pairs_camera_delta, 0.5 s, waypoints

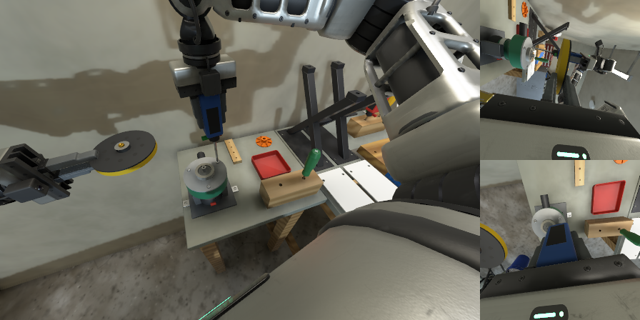R -66 -94 371, 0 67 74, 91 -31 29, 42. L -296 0 326, 90 -32 29, 0 -67 -74, 13. Base. Head -30 48. Camera 502, 0 -67 -74

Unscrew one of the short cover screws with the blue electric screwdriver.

R: position x=+0 y=+5 z=+7 rotation rx=+0.0 ry=+0.0 rz=-0.1 grip=-10 | L: position x=+0 y=-1 z=+1 rotation rx=+0.0 ry=+0.1 rz=-0.1 grip=-13 | base forward=+0 left=+0 turn_left=+0.0
